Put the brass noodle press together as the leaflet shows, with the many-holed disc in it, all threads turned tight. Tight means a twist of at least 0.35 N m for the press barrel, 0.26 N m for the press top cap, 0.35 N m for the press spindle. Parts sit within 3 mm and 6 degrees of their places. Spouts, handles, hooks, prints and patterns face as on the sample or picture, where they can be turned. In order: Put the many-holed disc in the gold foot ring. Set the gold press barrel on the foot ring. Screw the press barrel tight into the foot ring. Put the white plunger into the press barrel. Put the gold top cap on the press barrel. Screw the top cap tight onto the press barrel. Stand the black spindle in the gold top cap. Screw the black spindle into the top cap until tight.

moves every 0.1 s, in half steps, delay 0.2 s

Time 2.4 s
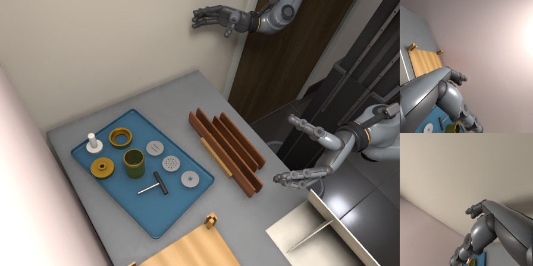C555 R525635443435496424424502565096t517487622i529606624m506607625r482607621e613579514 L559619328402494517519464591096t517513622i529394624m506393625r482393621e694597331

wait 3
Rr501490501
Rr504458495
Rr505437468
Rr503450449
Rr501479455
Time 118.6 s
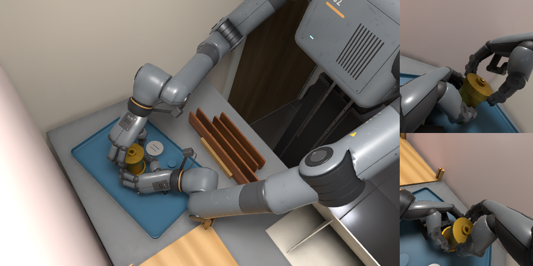C555 R474682356500600500430500429058t515509623i527583625m506582624r487541558e541648446 L475695355442538572578500563048t516486623i526422624m506421625r486457557e574615312

R500502496500580502500
R500502496502558502500
R500502498502530502500
R500500498500510502500
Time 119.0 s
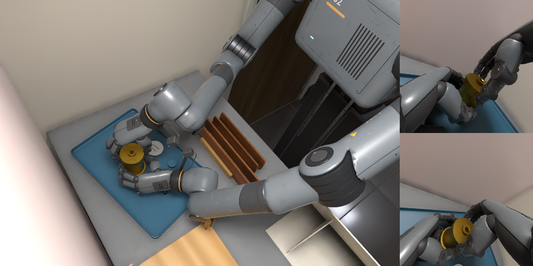C555 R474682356500600499400500494058t515508623i527583625m506582624r487542557e550651430 L475695355442538572578500563048t516486623i526422624m506421625r486457557e574615312

Rt505523498r500501499
hold
Rt503516499i499494500m500493499
Rt500505500i500498500m500498500r500499501e492496506
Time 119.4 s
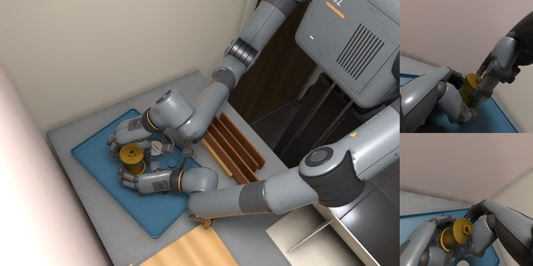C555 R474682356500600500400500502058t515508623i527583625m506582624r486543557e550650429 L475695355442538572578500563048t516486623i526422624m506421625r486457557e574615312

R500500498500498500500t499499500i500501500m500501500
R500500498i500501500m500501500e486494509
R500500498502494500500t500499500i500502500m500502500e481494515
R500500500502484500500t500498500i500502500m500502500e479496527
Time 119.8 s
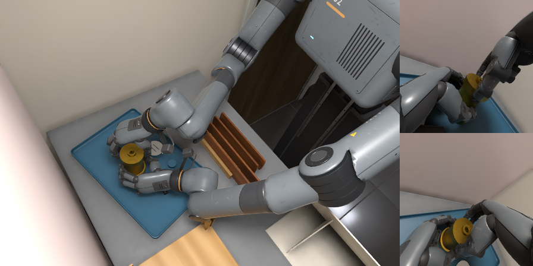C555 R474682356500600500400500502061t514507623i527585625m506584624r487542557e548650430 L475695355442538572578500563048t516486623i526422624m506421625r486457557e574615312

R500500500500466500500t501494500i501506500m500506500r500500502
R500500500500434500500t502493500i501508500m500509500r500499505
R500502500500408498500t502495500m500507500r500499505e471488573
R500502502500398498500t501498500r500499505
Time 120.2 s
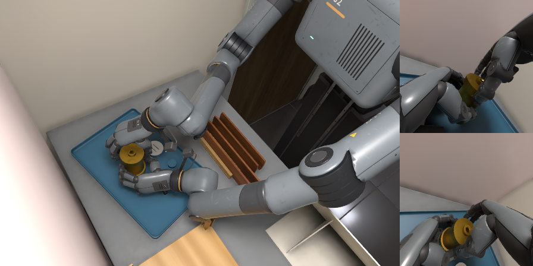C555 R474682355500600501402500482070t515502623i527589625m506588625r487542559e544649438 L475695355442538572578500563048t516486623i526422624m506421625r486457557e574615312

R500500500498396498500r500499504
R502498500498396498500r500500503
R500498500498396498500r500500502
R500500500498396498500
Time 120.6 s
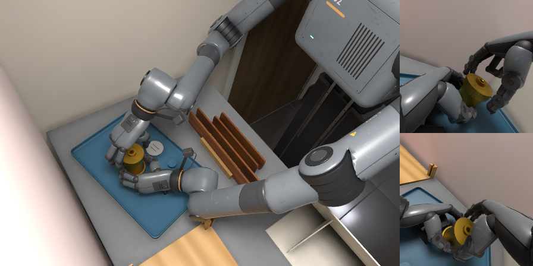C555 R474683355500600501434501425078t516499623i528594625m506594624r487540565e537645449 L475695355442538572578500563048t516486623i526422624m506421625r486457557e574615312

R502500498500396498500t501501500
R500498498500398498500
R500498498500396498500
R502498496500396498500
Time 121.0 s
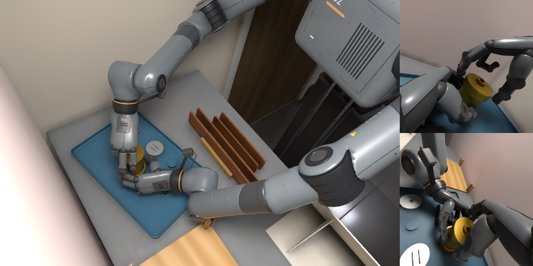C555 R474683355499600501506501400078t516499623i528594625m506593624r487540566e523632450 L475695355441538572577500563048t517486624i526422624m506421625r486457557e574615312

R502496496500400498500
R500496498502416498500
R502496500502438498500
R502496500502468500500
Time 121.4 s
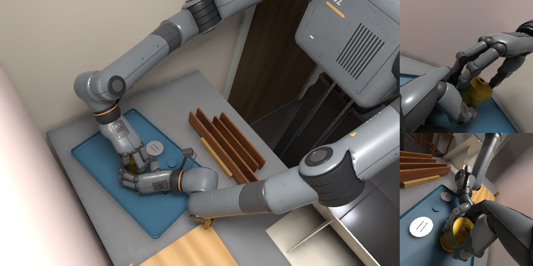C555 R474682354499600499579500439077t517500623i528594625m506594624r487540566e516616423 L475695355442538572578500563048t517486624i526422624m506421625r486457557e574615312

hold
hold
hold
hold
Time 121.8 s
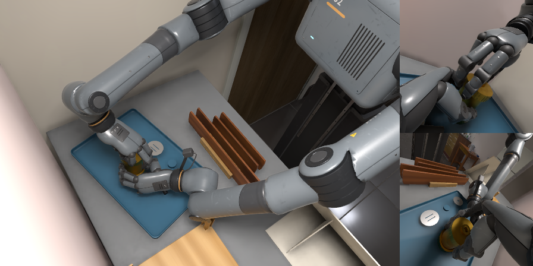C555 R475682354500600500590500457077t517500623i528594625m506594624r487540566e517612415 L475695355442538572578500563048t517486624i526422624m506421625r486457557e574615312

hold
Re506508494
hold
hold
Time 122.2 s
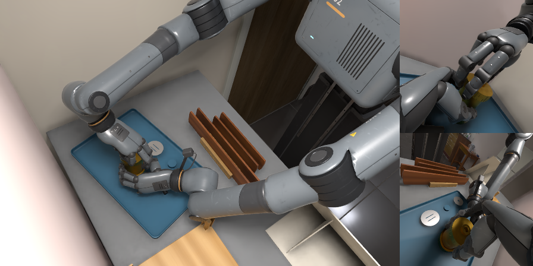C555 R475682354499600500590500456077t517500623i528594625m506594624r487540566e517612414 L475695355442538572578500563048t517486624i526422624m506421625r486457557e574615312

hold
hold
R502498502t500506500i500495500m500495500
Rt500512500i499490500m500489500
R502498504t500513500i499488500m500488500
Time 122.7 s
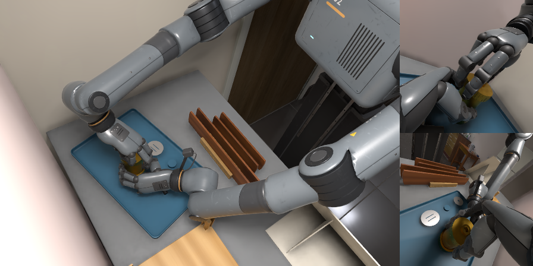C555 R475682354500600500590500456077t517500623i528594625m506594624r487540566e518613414 L475695355442538572578500563048t517486624i526422624m506421625r486457557e574615312

R502498504500502498500t500501500i500499500m500497500
Rt501505500i500501500m500502500
R502500500500502500500t502514500i500498500m500498499r500500497
R502502500500514500500t502522499i499492500m500493499
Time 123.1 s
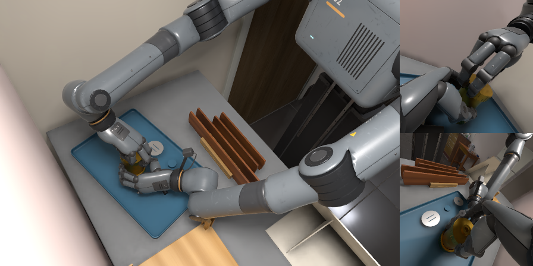C555 R475682355500600500590500456063t516506623i527586625m506584625r487540566e517614416 L475695355442538572578500563048t516487624i526422624m506421625r486457557e574615312

R502504498500542500500r500500497
R502504498500570500500t502523497i499489499m500490498r500500497
R502504500500588500500m500491499r500500497
R502504500498596500500t502523497m500491499r500500497
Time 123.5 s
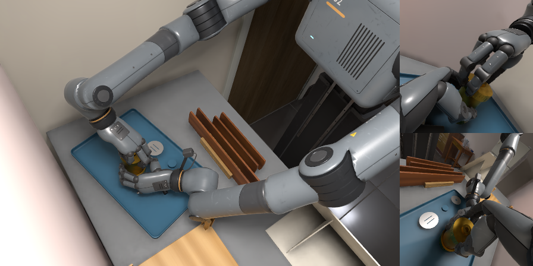C555 R475682355500600501578501437059t516509624i527584625m506584624r487540563e517622428 L475695355442538572578500563048t516487624i526422624m506421625r486457557e574615312

R502504500498600502500r500500497
R502504500498600502500
R500502500498602500500r500501498
R500502498498602500500
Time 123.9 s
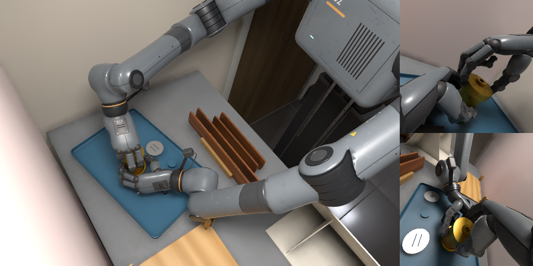C555 R474682355500600501527501404058t516509623i527584625m506584624r487540560e523632444 L475695355442538572578500563048t516487623i526422624m506421625r486457557e574615312

R500502498500600502500
R500502498500600502500r500501499
R498502498498602502500
R498502498500602502500
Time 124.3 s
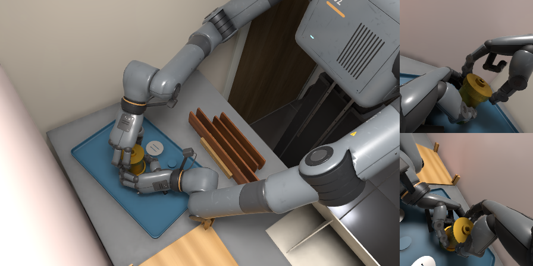C555 R474682356500600501454501411058t516509623i527584625m506584624r487541558e535643450 L475695355442538572578500563048t516486624i526422624m506421625r486457557e574615312

R498502498500600502500
R500502500500592502500
R500500500500576502500
R498500498502550502500
